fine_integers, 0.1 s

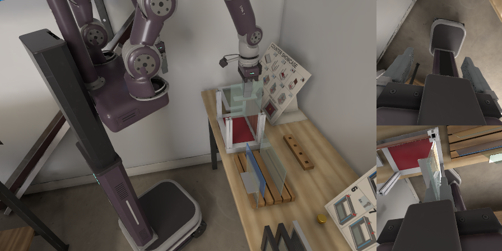R 395 -317 308, -1 0 -100, -56 -83 0, 8. L 289 132 323, 0 0 -100, 0 -100 0, 94. Base. Camera -227 -806 813, 43 64 -64, 76 -63 -12
39462,-31739,30850,30012,-9253,-196,808,28859,13187,32291,-31399,2,30,9400,0,0,0

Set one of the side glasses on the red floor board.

39396,-31710,30347,30015,-9249,-194,0,28855,13198,32289,-31403,1,23,9400,-2,16,1
